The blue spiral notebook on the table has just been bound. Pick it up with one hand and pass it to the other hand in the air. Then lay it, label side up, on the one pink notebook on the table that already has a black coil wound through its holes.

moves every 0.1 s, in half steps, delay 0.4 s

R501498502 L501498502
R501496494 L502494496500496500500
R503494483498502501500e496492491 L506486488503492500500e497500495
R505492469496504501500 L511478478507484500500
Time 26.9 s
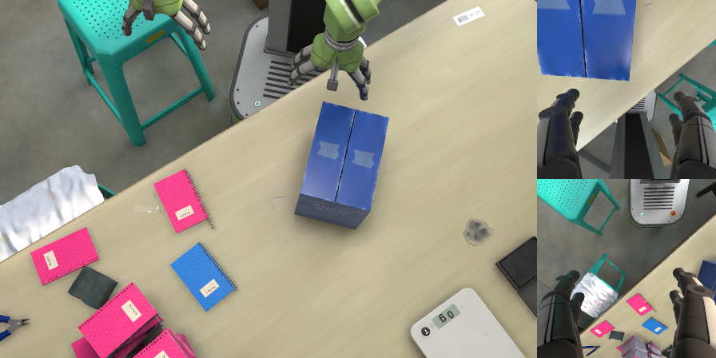C571 R459720400500600500598500480126t518426647i518574647m482574647r482426647e488681468 L539737383500600500402500520126t518574647i518426647m482426647r482574647e582693445

R509488457494504502500 L513472466509480499500
R511486446491506501500 L514464458510474497500
R509484437490510503500 L517456451512470499500
R510480427488512504500 L517448441513464501500
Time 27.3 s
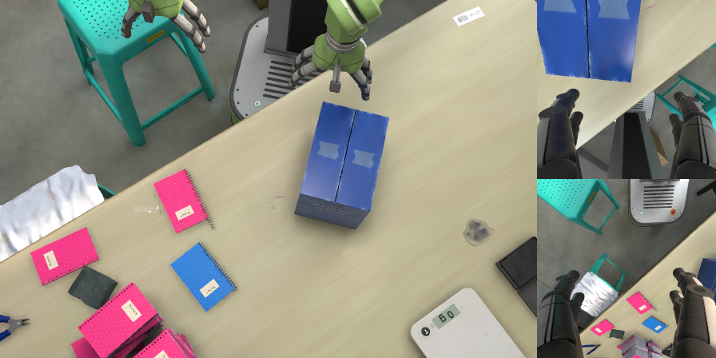C571 R459720398500600500598500479126t518426647i518574647m482574647r482426647e488680467 L540735382500600501401500516126t518574647i518426647m482426647r482574647e581693444

R511476419485514503500 L517440434516458501500
R514474412482516505500 L515432428516454501500
R516474405480518507500 L516426425515452504500
R517472400477520509500 L513422425513448505500
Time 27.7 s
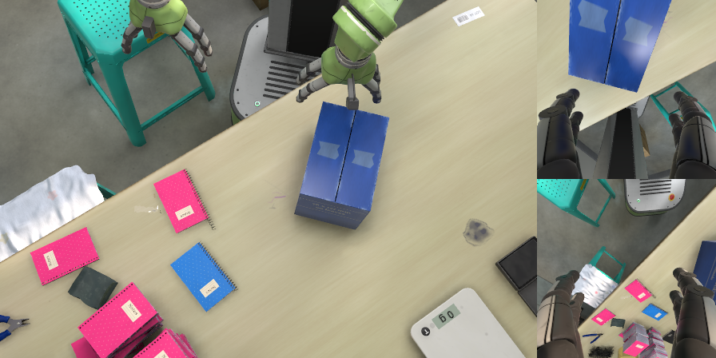C571 R461716384498600493596500473126t518426647i518574647m482574647r482426647e485681457 L543726371499599511400500493126t518574647i518426647m482426647r482574647e576685431

R517470400475522510500 L510420424512448506500
R517470402475522510500 L508418428510448507500
R515472404475522510500 L506416432510448507500
R515472404475522513500 L507414437509446509500e511420443
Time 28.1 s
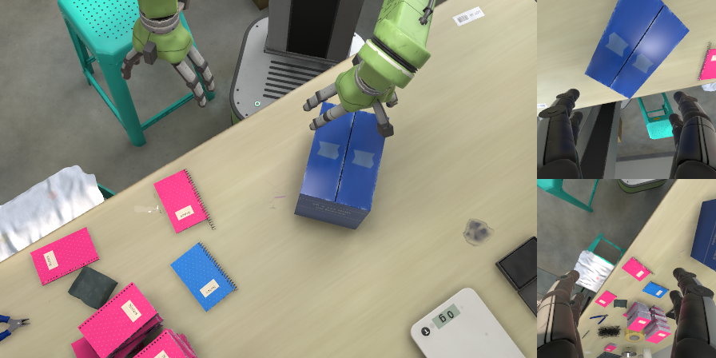C571 R463712366493598483593501462126t518426647i518574647m482574647r482426647e484682447 L546713357493598520407500464126t518574647i518426647m482426647r482574647e574671419

R517472402476522515500 L506412439507444510500
R520472403476522515500 L508410445505444511500
R520474403479522515500 L509412450504444509500
R518474404480520514500 L512412455503444510500
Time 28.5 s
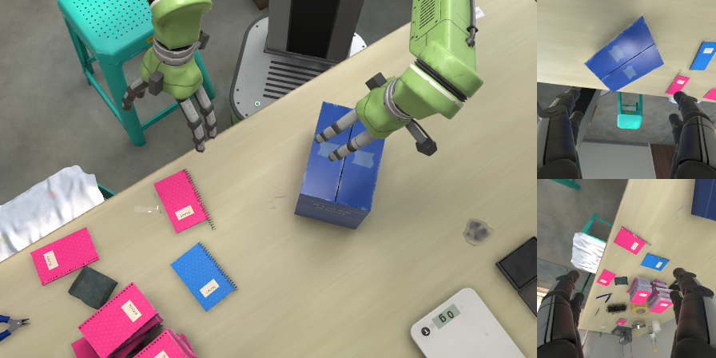C571 R466707345482594470585500448126t518426647i518574647m482574647r482426647e485682434 L546697342480595523427501432126t518574647i518426647m482426647r482574647e575654404

R518474404480520514500 L514414461503444510500
R515476411483516514500 L515420470503446510500
R514476416486514512500 L514424475503450510500
R512480428488510511500 L516434481500456510500
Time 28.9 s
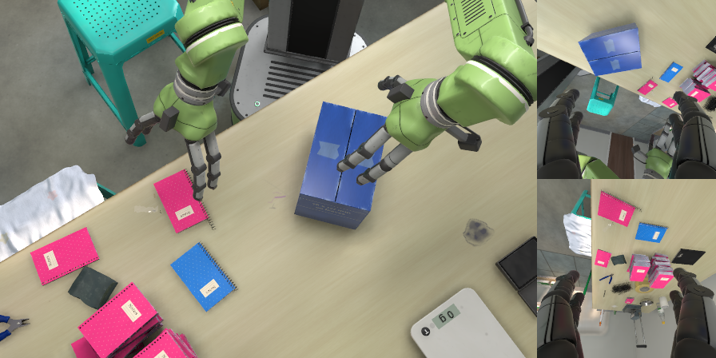C571 R469701324467586462576501435126t518426647i518574647m482574647r482426647e489678422 L547678330466593516459500409126t518574647i518426647m482426647r482574647e578643395

R511482436489508508500 L514442485499462508500
R507486448492506506500 L513452491500468507500
R505486455493506505500 L511458495499474506500e510492497
R505490465 L508468497498480504500e507488503
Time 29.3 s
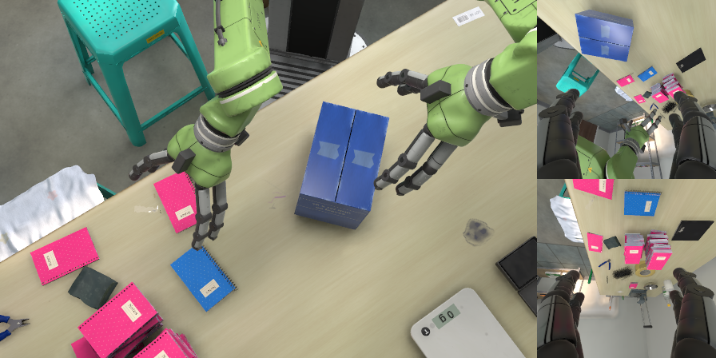C571 R472697305455579459568501426126t518426647i518574647m482574647r482426647e494668408 L550662323455589503495500400126t518574647i518426647m482426647r482574647e582639392

R503492473497502502500 L506476498500484503500
R500494486 L503484500500490503500
L502492503
hold
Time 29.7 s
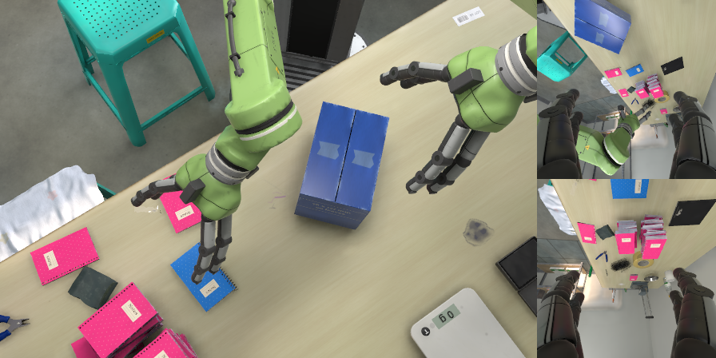C571 R474694294449575458564500423126t518426647i518574647m482574647r482426647e497657398 L553653320452587492517500401126t518574647i518426647m482426647r482574647e584638391

hold
hold
hold
hold
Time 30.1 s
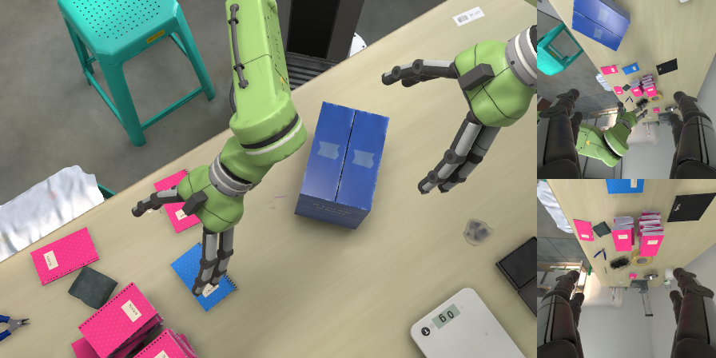C571 R474693291448574458563500423126t518426647i518574647m482574647r482426647e498652394 L554651319451587489523500403126t518574647i518426647m482426647r482574647e585638392

R499496508 L496498505
hold
hold
L499498506
hold
